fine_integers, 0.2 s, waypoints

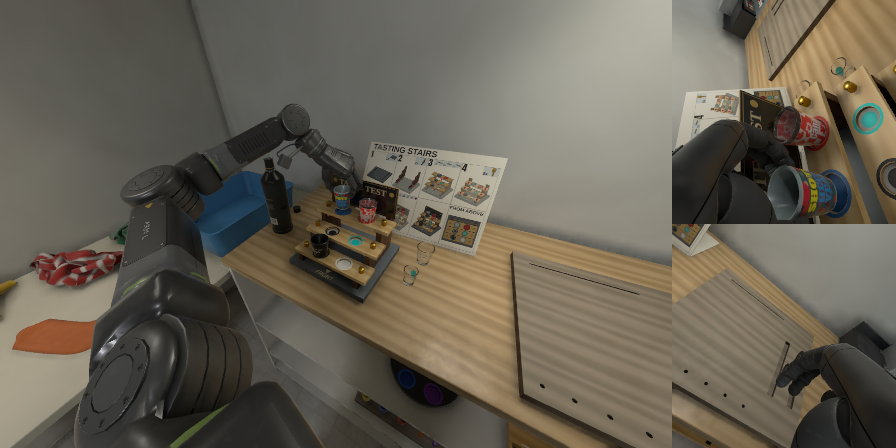R 399 -299 234, 8 2 -100, 96 26 9, 61, tips 14 9 124, 24 85 126, 6 85 125, -10 40 66, -21 39 60. L 484 472 204, 31 15 -94, -44 90 0, 42, tips 16 -18 124, 24 -75 125, 6 -75 125, -10 -43 56, -22 -42 51. Base. Head 46 34. Camera 75 64 512, 55 59 -59, 72 -70 -3
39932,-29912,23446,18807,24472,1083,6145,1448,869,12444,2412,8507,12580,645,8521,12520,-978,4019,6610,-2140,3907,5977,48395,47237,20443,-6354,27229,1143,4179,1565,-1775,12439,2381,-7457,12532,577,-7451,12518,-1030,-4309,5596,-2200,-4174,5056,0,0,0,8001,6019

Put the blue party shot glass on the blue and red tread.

39930,-29899,23442,18815,24483,1095,6169,1454,815,12445,2410,8524,12580,643,8538,12523,-979,4022,6599,-2111,3917,5927,48499,47096,20100,-6312,27444,1238,2709,1605,-3131,12215,2348,-6768,12413,558,-6784,12342,-1066,-4257,5574,-2159,-4175,5045,5,-2,2,7995,6019
